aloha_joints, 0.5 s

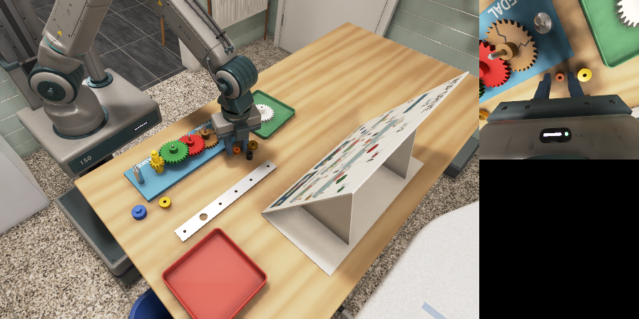R joints -47 32 -33 99 22 55 32, 535 205 20, 0 1 -100, 45 89 1, 32. Torso joints 420. Base. Camera 885 -177 617, -41 47 -78, 74 68 1
[-0.825, 0.565, -0.578, 1.723, 0.383, 0.966, 0.559, 0.29, 0.420, 0.000, 0.000, 0.000]

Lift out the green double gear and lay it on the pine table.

[-0.867, 0.327, -0.685, 1.898, 0.263, 1.002, 0.528, 0.29, 0.421, 0.000, 0.000, 0.000]
